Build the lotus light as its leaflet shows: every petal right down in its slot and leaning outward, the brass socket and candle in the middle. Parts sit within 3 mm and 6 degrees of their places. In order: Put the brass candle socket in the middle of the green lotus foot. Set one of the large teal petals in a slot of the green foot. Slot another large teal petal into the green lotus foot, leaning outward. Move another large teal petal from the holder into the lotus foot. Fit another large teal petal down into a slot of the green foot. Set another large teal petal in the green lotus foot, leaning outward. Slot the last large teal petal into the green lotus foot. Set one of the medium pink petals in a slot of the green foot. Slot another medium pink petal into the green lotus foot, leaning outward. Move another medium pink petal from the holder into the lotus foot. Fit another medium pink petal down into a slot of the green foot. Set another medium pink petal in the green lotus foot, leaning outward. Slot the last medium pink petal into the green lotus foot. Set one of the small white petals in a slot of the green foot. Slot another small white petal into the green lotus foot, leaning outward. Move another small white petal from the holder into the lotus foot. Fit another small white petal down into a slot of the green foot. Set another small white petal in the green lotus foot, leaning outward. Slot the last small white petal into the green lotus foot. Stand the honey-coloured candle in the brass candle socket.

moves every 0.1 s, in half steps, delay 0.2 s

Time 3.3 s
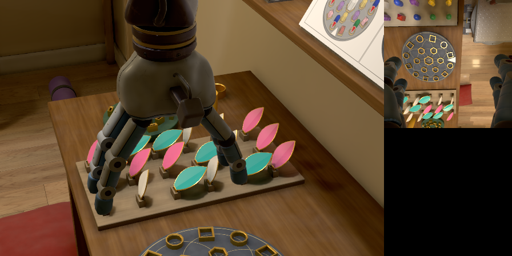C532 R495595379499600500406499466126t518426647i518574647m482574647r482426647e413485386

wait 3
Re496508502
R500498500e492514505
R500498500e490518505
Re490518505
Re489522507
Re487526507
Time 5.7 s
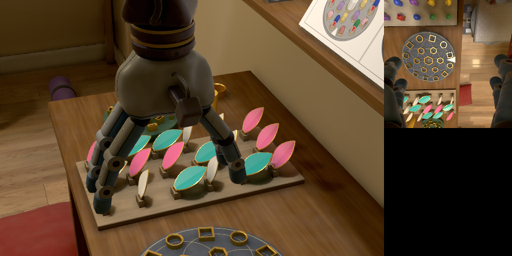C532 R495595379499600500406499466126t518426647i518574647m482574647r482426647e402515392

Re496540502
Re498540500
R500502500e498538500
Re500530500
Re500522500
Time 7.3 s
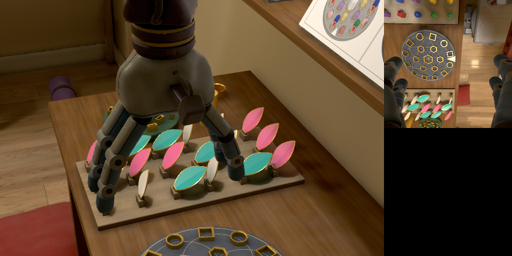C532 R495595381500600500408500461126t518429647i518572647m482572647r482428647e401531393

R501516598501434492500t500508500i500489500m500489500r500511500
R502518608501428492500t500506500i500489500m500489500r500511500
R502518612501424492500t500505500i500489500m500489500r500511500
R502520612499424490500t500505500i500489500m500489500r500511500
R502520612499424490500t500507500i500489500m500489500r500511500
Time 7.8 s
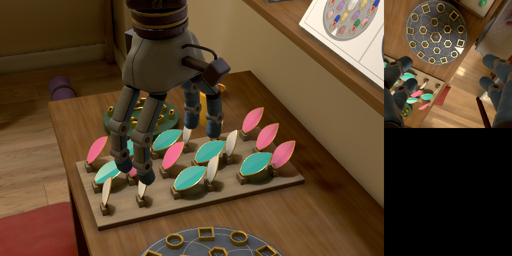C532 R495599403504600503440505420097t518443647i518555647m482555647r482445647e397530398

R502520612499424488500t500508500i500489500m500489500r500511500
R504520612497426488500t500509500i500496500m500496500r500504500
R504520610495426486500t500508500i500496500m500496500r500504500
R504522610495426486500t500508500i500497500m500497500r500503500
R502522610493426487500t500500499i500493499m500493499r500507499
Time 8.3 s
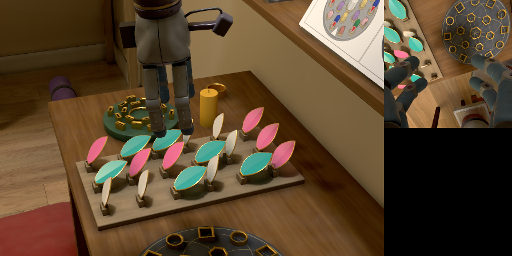C532 R496604434511599506506505400071t518454647i518540647m482540647r482460647e397531404

R504522612491426485500t500511499i500478496m500478496r500522496
R504522612491424485500t500502500i500499500m500499500r500501500
R504524612489424485500t500503501i500505501m500505501r500495501
R506526612486426483500t500498500
R506526612486426481500i500505500m500505500r500495500
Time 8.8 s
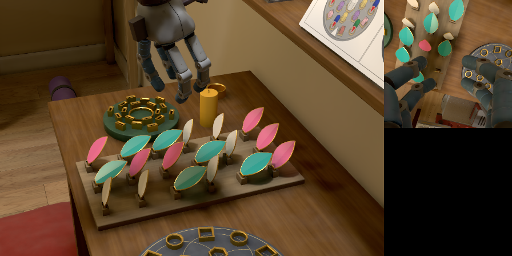C532 R496610463519598508568493427046t518465646i518526645m482526645r482474645e401533414

R506526610484426481500
R506528610482426481500
R506530610480428482500
R508532608480428480500
R509534606478426478500
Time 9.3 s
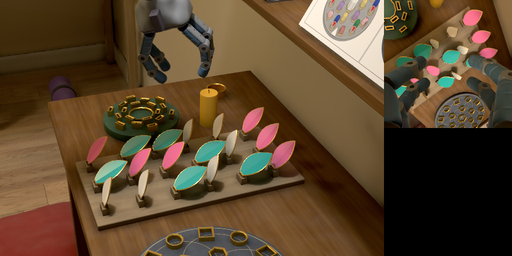C532 R497617493528596510596473489058t518463646i518537647m482537647r482463647e407539427

R511536603476426476500
R513540601474426476500
R517544599472426476500
R518548595470428475500
R520550591469428473500
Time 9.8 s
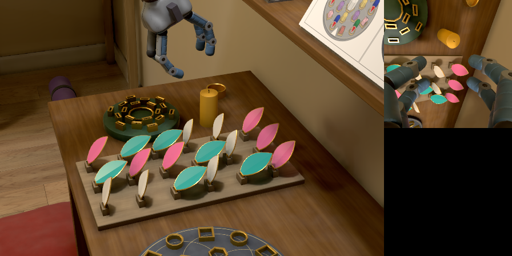C532 R500626521539591513573461556058t518463646i518537647m482537646r482463647e413548444

R522552586467428473500
R525558582465428471500
R527562578465432471500
R530562570467438471500
R529556558472448476500
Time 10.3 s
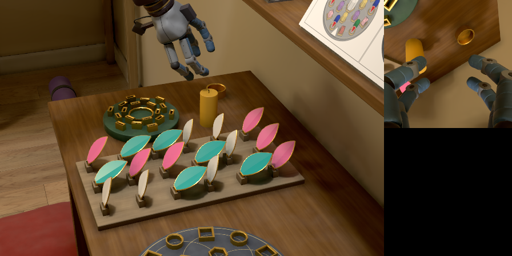C532 R505640545550585516512475596058t518463646i518537647m482537646r482463647e418563461

R528548544478462482500
R523536528487478487500
R515524515493488493500
R508510505
hold
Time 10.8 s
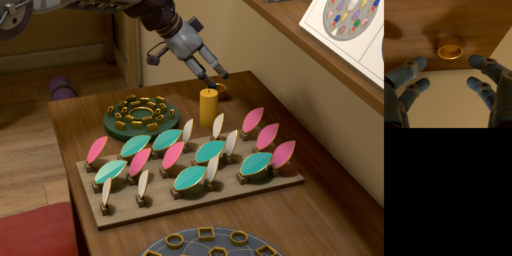C532 R512654559558579520468499595058t518463646i518537647m482537646r482463647e422579471

hold
hold
R502506502
R506514503
R513524507
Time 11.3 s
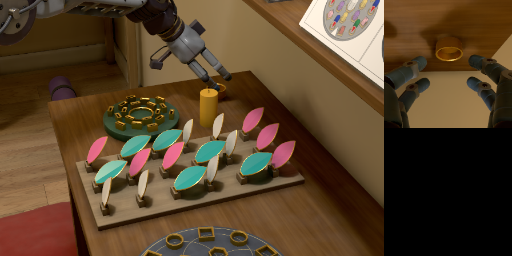C532 R513655560559578521466500594058t518463646i518537647m482537646r482463647e423580472

R517526509
R515524507
R510514505
R506506503
hold
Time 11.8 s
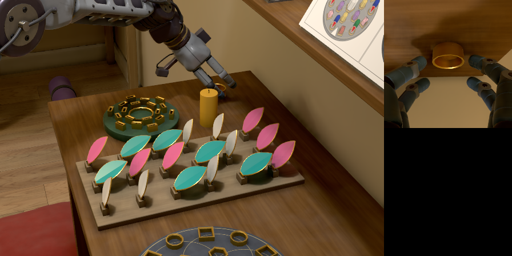C532 R517661561559578521467500594058t518463646i518537647m482537646r482463647e425586474

R500500500
hold
Rt500502500i500498500m500498500r500502500
Rt500505500i500495500m500495500r500505500
Rt500508500i500491500m500492500r500509500
Rt500510500i500489500m500489500r500511500
Rt500501500i500498500m500498500r500502500
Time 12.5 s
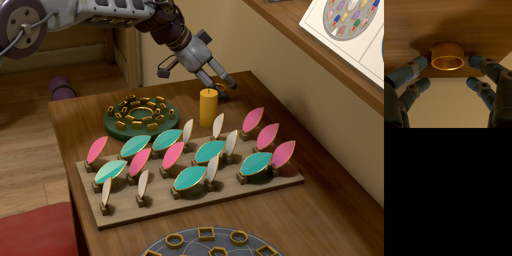C532 R517662561559578521466500594055t518465646i518535647m482535647r482465647e426587474

Rt500505499i500492498m500492498r500507498
Rt500512496i500482494m500485495r500515495
Rt500519494i500473491m500475491r500525491
R500498500m500481493r500519493
R500488500t500521494i500472491m500487496r500513496
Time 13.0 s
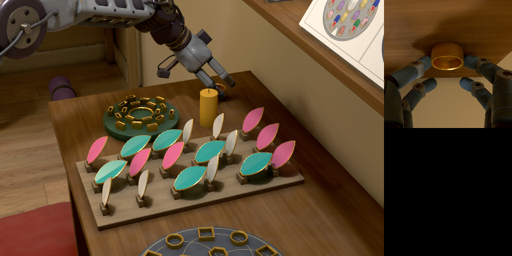C532 R517662561559578521466500594041t518471646i518528646m482522645r482478645e426587474

R500478498m500495499r500505499
R491468493500502502500
R480466484498506502500
R459466469496512504500t500517494i500473491m500498499r500502499
R442472455496516504500t500516495i500475492m500499500r500501500
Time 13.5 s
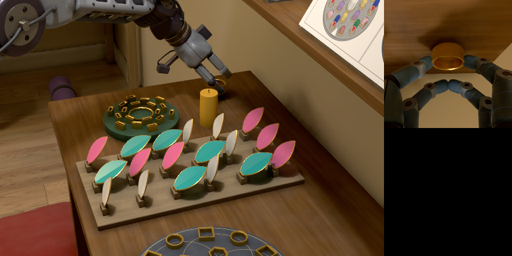C532 R517659561559578521466500594039t518473646i518528646m482506640r482494640e425585473

R427472442496522504500i500476493m500500501r500500501
R416472433496528504500t500515496i500477493m500500501
R407476428496530504500r500499500
R407482426498530500500t500514496i500478493m500501500
R411490430500528498500i500479494r500499500
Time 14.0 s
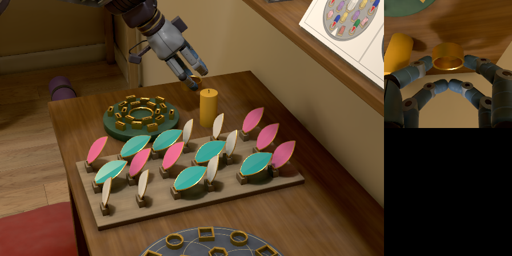C532 R501650548559580509483502598040t518473646i518528646m482507641r482493641e415568467

R420496437502526496500t500513496m500502500r500499500
R437508449502520496500
R455518466502514496500t500514496
R476522480500508498500t500515496i500477493m500499500r500501500
R489522491t500516495i500476492m500497499r500502499
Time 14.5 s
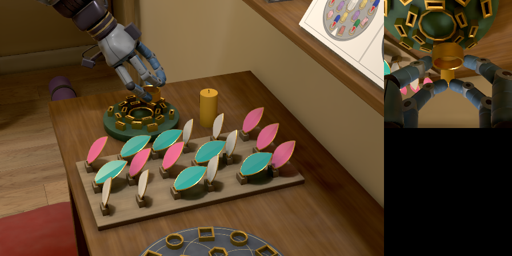C532 R480648530561579496506501600040t518473646i518528646m482509641r482492641e402553458

R496516498r500503499
Ri500476493r500501500
R500500500t500515496i500477493m500499500
Ri500478494m500501501r500499501
Rt500514496i500479494m500502501r500499501
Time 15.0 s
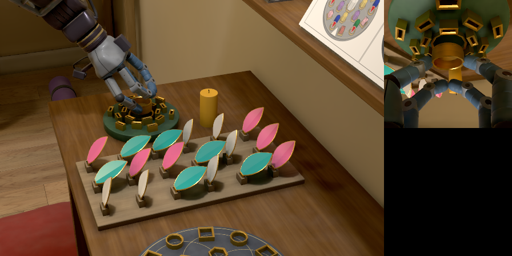C532 R476652527562578494509501600040t518472647i518528646m482507641r482492641e401553459

R498500502500500498500i500480494r500498500
R498502504t500513496m500502500r500498500
R498506502i500481494
R500506500
R500508500t500515495i500477493m500498499r500502499
R500510500t500516495i500476492m500496498r500504498
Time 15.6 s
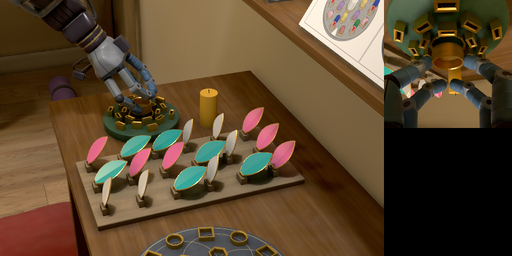C532 R476653528563578494509501600040t519472647i518528647m482510642r482490642e401553459

R500512500t500517495i500475492
R500510500
Rt500516495i500476492m500499500r500501500
hold
Ri500477493m500500501r500500501
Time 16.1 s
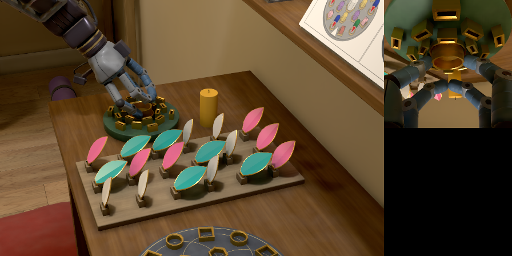C532 R476655528563578494509501600039t519473646i518528647m482507640r482493640e401554460

hold
R500500500t500511497i500483495
Rt500504499i500494499
Rt500499500i500501500m500500499r500500499
Rm500501499r500499499
Rt500499500
Rt500499500i500500499m500502500r500498500
Rt500497500i500502500m500504501r500496501
Rt500492500i500506500m500512503r500488503
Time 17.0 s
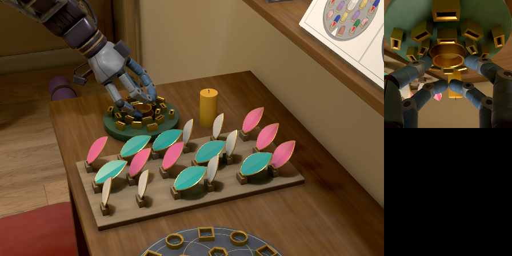C532 R476655528563578494509501600044t519471647i518531647m482508640r482492640e401554460

Ri500507500m500519505r500481505
Rt500496500i500505500m500519504r500481504
Rt500501500i500505500m500514503r500486503
Ri500501500m500508501
Rt500502500i500499500r500496501
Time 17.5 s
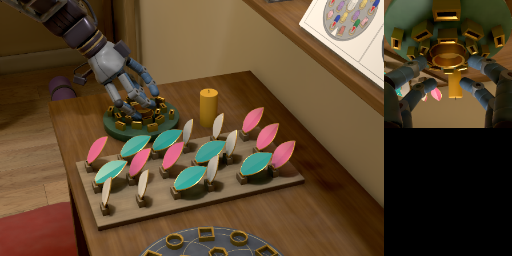C532 R476655528563578494509501600057t519464647i518536647m482528645r482472645e401554460

R494492501i500497500
R486484499m500501500r500498500
R479474492500498500500
R478466480498496502500r500499500
R480462458497492508500
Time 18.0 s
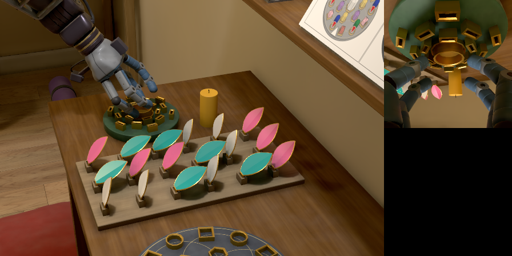C532 R474653527563578494509501600053t519466647i518535647m482533646r482467646e400553460

R482462431495488512500
R482462407493482515500
R479464393493478515500
R476472384493476515500
R471480382495476514500
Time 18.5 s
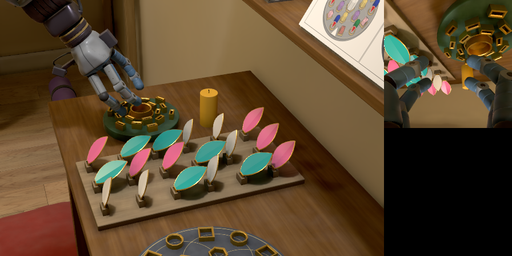C532 R469643511556583497497505600053t519466647i518534647m482533646r482466646e395542445

R469488382499476514500
R466492383503478512500
R464496393505480508500
R465498405505482506500
R475504426502486504500
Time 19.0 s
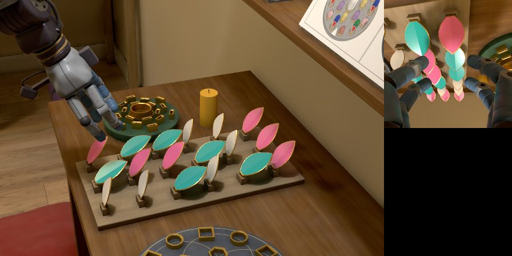C532 R462639483547588507477504597053t519466647i518534647m482533646r482466646e385530416

R485510447502492504500
R495518470500496502500
R503518488500498502500
R504514498
R502504500500500500500
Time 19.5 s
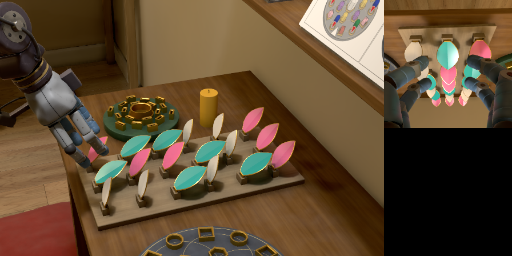C532 R457641465543589515466500594053t519466647i518534647m482533646r482466646e376527403

hold
hold
R504506502t500502500i500498500m500499500r500502500
R508514503t500505500i500495500m500496500r500505500
R514526505t500505500
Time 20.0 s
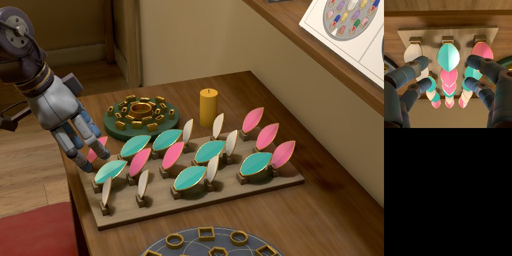C532 R457643465542589515465500594053t519466647i518534647m482533646r482466646e377527404

R519536506t500505500i500495500m500496500r500505500
R519540508t500504500i500495500m500496500r500504500
R519538508t500503499i500496499r500504499
R514528505t500509498i500487497m500488498r500513497
R508518503500500498500t500501500i500499500m500499500r500501500
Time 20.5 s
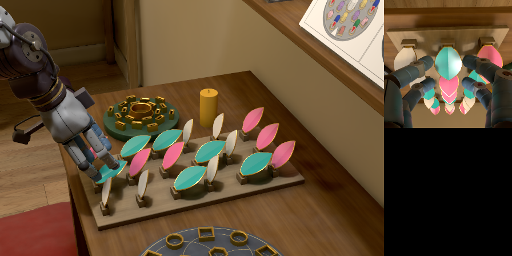C532 R461651467542589515466500594039t519473647i518528647m482528646r482472646e383528410

R504508502t500504499i500495499m500495499r500505499
Rt500496501i500505501m500504501r500495501
Ri500505502r500496501
Ri500506502
hold
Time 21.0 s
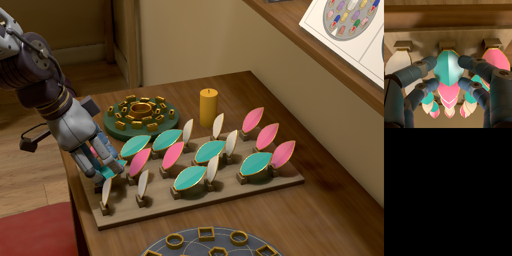C532 R463654468543589515466500594031t519476646i518523645m482524646r482477645e387530413

Ri500505501
R500502502496500498500
R498502504492500499500i500504501
R499500506490500499500i500499500
R499500506492498497500
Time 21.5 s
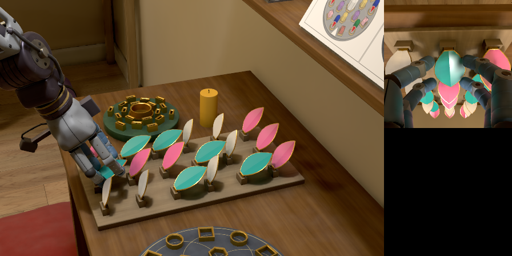C532 R463654468543589514466503594038t519474646i518528647m482526646r482474646e387530413

hold
R500500500498500500500
hold
hold
hold
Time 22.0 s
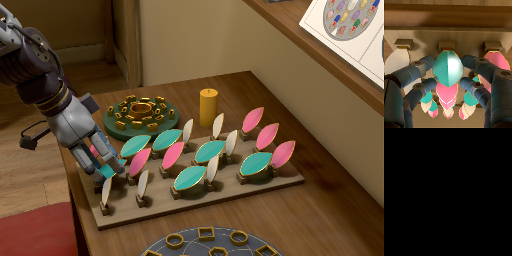C532 R463654468544589509465508593037t519474646i518527647m482526646r482474646e388530415

Rt500503500i500496499m500497500r500503500
Rt500506500i500492499m500494500r500506500
Rt500506500i500495500m500491500r500510500
Rt500499500i500496500m500496500r500504500
Rt500498500i500495500m500501500r500505500
Rr500500499
Ri500498500
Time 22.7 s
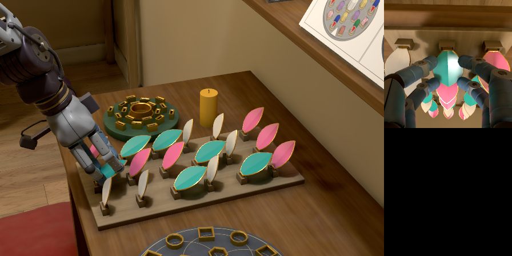C532 R463654468544589509465508593028t519478647i518522647m482521647r482480647e388530415

Rt500504499i500495498m500494498r500506498
Rt500507498i500491497m500490497r500510497
hold
R500496500500500498500
R498486498501500494500
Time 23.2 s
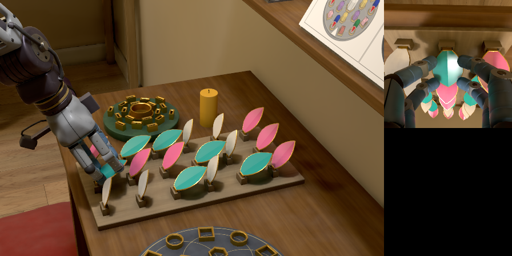C532 R463654468544589510465507593026t519479646i518521647m482521646r482479647e388530415

R498474498503502494500
R496464500504504496500
R497460506504516500500
R497458512505534508500
R498460522507554513500
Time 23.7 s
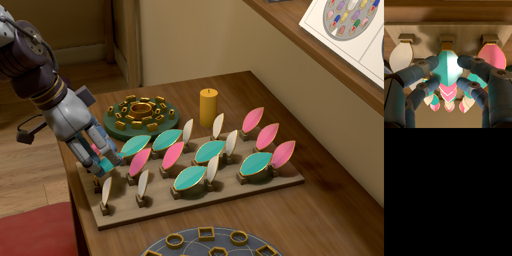C532 R462649468547587511467507594025t519480646i518521647m482520646r482479647e384529412

R497462530510570519500
R497468538510580521500
R498476546510584521500
R501484552508584519500
R503490554506584518500
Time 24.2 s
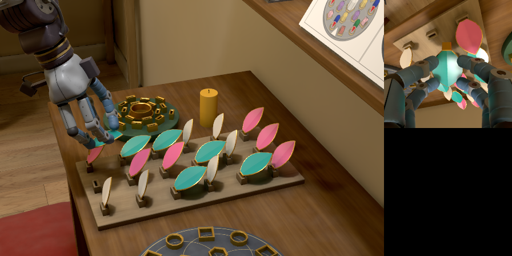C532 R461639474537593494517499598025t519480646i518521647m482520646r482479647e386530416

R505496554501584516500
R505500556497586514500
R505504556493586511500
R505508556491584509500
R507512556486584505500
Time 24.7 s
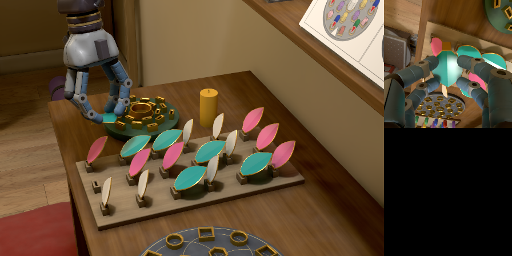C532 R460637488511597477582504557025t519480646i518521647m482520646r482479647e399538434

R507514556482584504500
R505516554478580502500
R504518550476576498500
R506524544476568496500
R505528536478556498500
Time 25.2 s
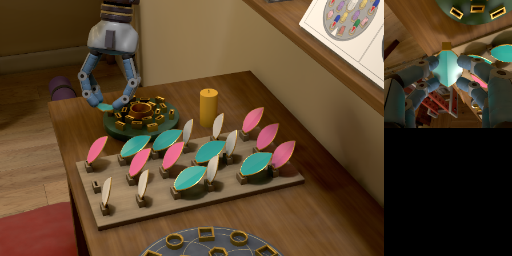C532 R461639502484592465598511484025t519480646i518521647m482520646r482479647e414554453

R502530524484538499500
R501528512492520499500
R501520506496508498500
hold
R500502500500500500500
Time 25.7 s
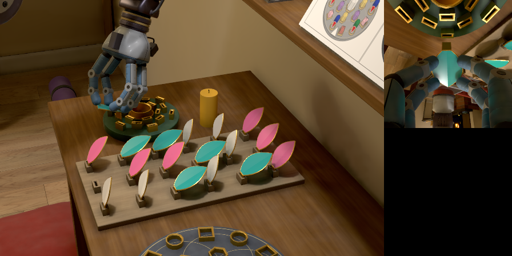C532 R461646510470586459583502444025t519480646i518521647m482520646r482479647e422569463

hold
hold
R500500500500498498500
R500502500502498496500
R500506500
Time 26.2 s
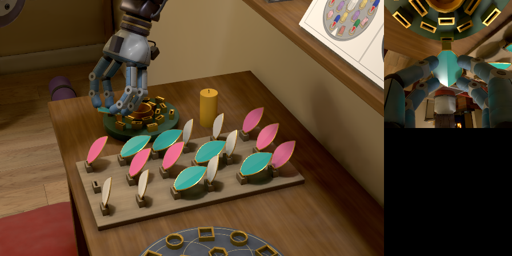C532 R461647511470586459581501442025t519480646i518521647m482520646r482479647e423570464

R500512500500500498500
R500516502
R500516502
R500516500
R500514500
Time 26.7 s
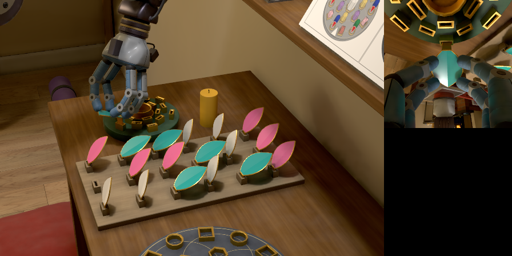C532 R461650511472587459582499443025t519480646i518521647m482520646r482479647e422570464

R500508500
hold
hold
Rt500502499i500493497m500493498r500509497
Rt500499500i500498499m500498499r500504499
Rt500495501i500503500m500504500r500497500
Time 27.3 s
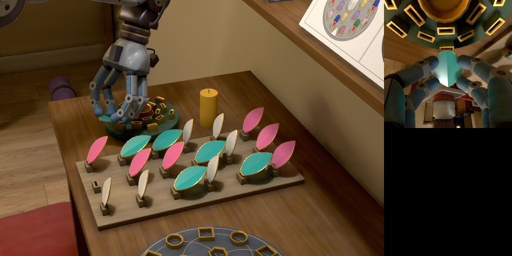C532 R461652511472587459582499443025t519480646i518521646m482520646r482479647e422571464

Rt500494501i500505500m500506501r500495500
Rt500494501i500506500m500506501r500495500
Ri500504500
R502496502t500499500
R505490506
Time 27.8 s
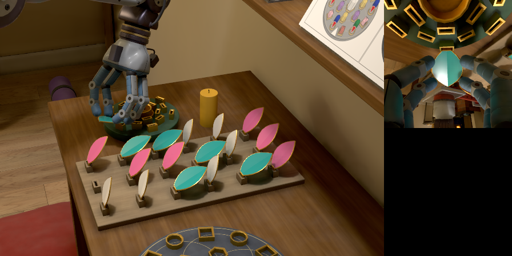C532 R461652511472587459582499443036t519474646i518525646m482525647r482475647e422571464

R507480509
R509470513
R509468507502502496500
R506474497505506488500
R505480486510510479500
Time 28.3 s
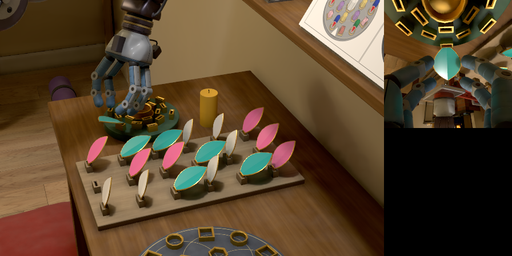C532 R463647513472587459582499442037t519474646i518526646m482526647r482474647e423572465

R502486476514514475500
R501490466517518468500
R500490458521522462500
R500486452525526460500
R499484448528528457500
